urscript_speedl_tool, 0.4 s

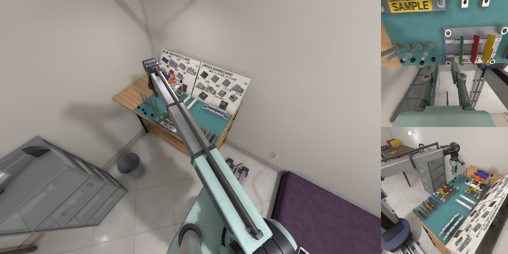R -230 626 701, 0 100 0, 83 0 -55, 30. Base. Camera 826, 0 82 57, 100 0 0

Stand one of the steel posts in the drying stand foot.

speedl(in_tool([0.007, -0.109, 0.036, 0.00, 0.00, 0.00]), a=5)
rq_move(175)
set_base([0.000, 0.000, 0.000])
